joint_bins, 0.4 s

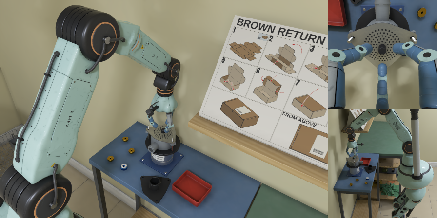R joints 1 21 102 0 50 -62, 477 -8 189, 0 0 -100, 48 88 0, 40, tips 0 -27 146, 25 14 146, -24 14 146. Torso joints 291. Base. Camera -158 -442 834, 66 46 -59, 59 -81 4

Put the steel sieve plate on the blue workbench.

128 134 131 128 120 128 56 128 127 130 130 128 130 126 129 130 128 128 128 128
